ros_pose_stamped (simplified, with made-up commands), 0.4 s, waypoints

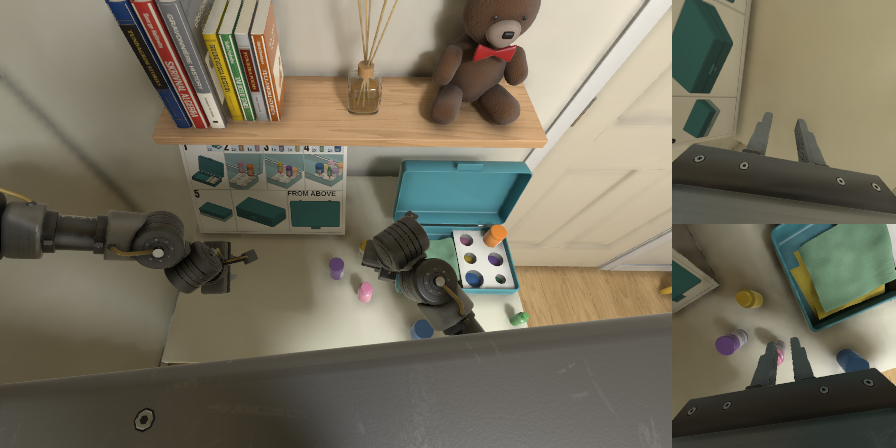R 380 -147 923, 16 -2 -99, -34 -94 -4, 20. L 435 221 886, 37 -4 -93, -93 7 -37, 32. Base. Head -6 60. Camera 115 -7 1619, 49 -5 -87, -10 -99 0
right_pose: {position: {x: 0.3798, y: -0.1466, z: 0.9231}, orientation: {x: -0.981, y: 0.173, z: -0.083, w: 0.003}}
right_gripper: {position: 0.0195}
left_pose: {position: {x: 0.4351, y: 0.2210, z: 0.8861}, orientation: {x: -0.668, y: 0.719, z: -0.142, w: 0.125}}
left_gripper: {position: 0.0323}
base: {forward: 0.0000, left: 0.0000, turn_left: 0.000}
head: {pan: -0.101, tilt: 1.052}

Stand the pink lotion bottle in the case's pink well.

right_pose: {position: {x: 0.3547, y: -0.1061, z: 0.9010}, orientation: {x: -0.981, y: 0.193, z: 0.000, w: -0.001}}
left_pose: {position: {x: 0.4355, y: 0.2212, z: 0.8857}, orientation: {x: -0.669, y: 0.719, z: -0.142, w: 0.124}}
base: {forward: 0.0001, left: 0.0000, turn_left: 0.000}
